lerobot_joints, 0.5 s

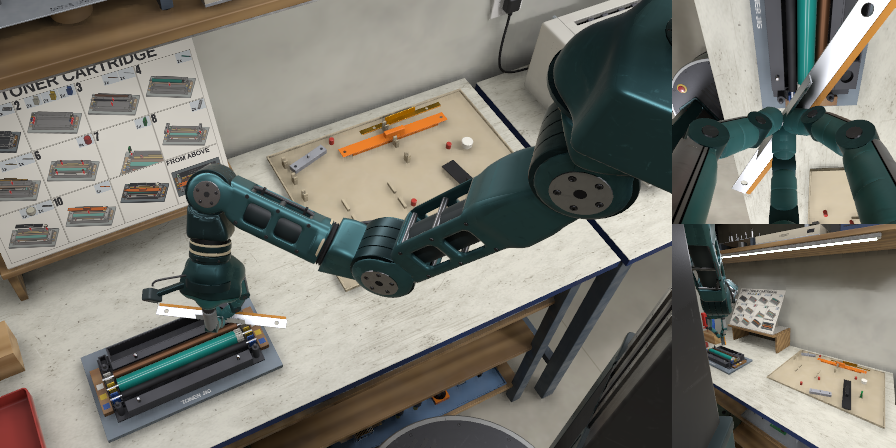R joints -12 28 77 41 -110 89, 490 157 194, 0 -1 -100, 44 -90 1, 0, tips 0 -10 153, 7 4 152, -7 4 152. Torso joints 826. Base. Camera 36 581 1252, 30 -51 -80, -85 -53 3
{"j1.pos": -12.3, "j2.pos": 27.6, "j3.pos": 77.0, "j4.pos": 40.9, "j5.pos": -110.2, "j6.pos": 88.8, "grip.pos": 0, "thumb_x.pos": 0.0, "thumb_y.pos": -9.8, "thumb_z.pos": 153.1, "index_x.pos": 6.9, "index_y.pos": 4.0, "index_z.pos": 151.9, "middle_x.pos": -6.8, "middle_y.pos": 3.9, "middle_z.pos": 152.2, "t1.pos": 825.7, "forward.pos": 0.0, "left.pos": 0.0, "turn_left.pos": 0.0}

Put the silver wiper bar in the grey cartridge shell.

{"j1.pos": -20.8, "j2.pos": 44.2, "j3.pos": 44.6, "j4.pos": 33.9, "j5.pos": -110.9, "j6.pos": 60.9, "grip.pos": 0, "thumb_x.pos": 0.0, "thumb_y.pos": 0.5, "thumb_z.pos": 147.8, "index_x.pos": -2.4, "index_y.pos": -1.6, "index_z.pos": 146.3, "middle_x.pos": 3.0, "middle_y.pos": -2.4, "middle_z.pos": 146.3, "t1.pos": 825.7, "forward.pos": 0.1, "left.pos": 0.0, "turn_left.pos": 0.0}
